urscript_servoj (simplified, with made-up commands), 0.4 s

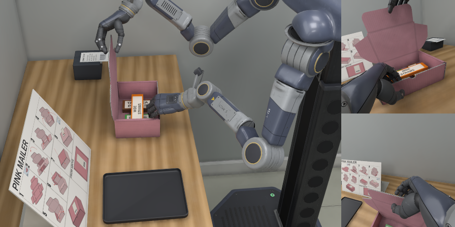R joints 17 48 -12 84 42 -87 25, 615 -140 286, 2 64 -77, 100 -4 0, 24, tips 15 27 124, 21 66 125, 4 65 125, -12 66 121, -27 68 109. L joints 36 30 -101 97 -16 -50 87, 457 -74 63, 22 -45 -87, -96 4 -27, 24, tips 15 -28 124, 21 -67 125, 4 -67 125, -13 -67 122, -28 -70 109. Torso joints 623. Base. Camera 558 1268 1080, -8 -79 -61, -99 10 1
right: servoj([0.3044, 0.8321, -0.2107, 1.4719, 0.7315, -1.5100, 0.4427])
right: rq_move(191)
right: set_thumb([0.015, 0.027, 0.124])
right: set_index([0.021, 0.066, 0.125])
right: set_middle([0.004, 0.065, 0.125])
right: set_ring([-0.012, 0.066, 0.121])
right: set_little([-0.027, 0.068, 0.109])
left: servoj([0.6339, 0.5199, -1.7618, 1.6968, -0.2857, -0.8725, 1.5134])
left: rq_move(192)
left: set_thumb([0.015, -0.028, 0.124])
left: set_index([0.021, -0.067, 0.125])
left: set_middle([0.004, -0.067, 0.125])
left: set_ring([-0.013, -0.067, 0.122])
left: set_little([-0.028, -0.070, 0.109])
set_torso([0.623])
set_base([0.000, 0.000, 0.0000])

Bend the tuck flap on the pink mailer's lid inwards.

right: servoj([0.3350, 0.5989, -0.1969, 1.7110, 0.7366, -1.2947, 0.2690])
right: rq_move(226)
right: set_thumb([0.015, 0.032, 0.124])
right: set_index([0.021, 0.058, 0.125])
right: set_middle([0.004, 0.057, 0.125])
right: set_ring([-0.012, 0.059, 0.121])
right: set_little([-0.028, 0.060, 0.109])
left: servoj([0.6320, 0.5125, -1.7606, 1.6791, -0.2978, -0.8571, 1.5198])
left: rq_move(227)
left: set_thumb([0.015, -0.035, 0.125])
left: set_index([0.021, -0.061, 0.125])
left: set_middle([0.004, -0.059, 0.125])
left: set_ring([-0.012, -0.057, 0.122])
left: set_little([-0.027, -0.060, 0.109])
set_base([0.000, 0.000, -0.0001])
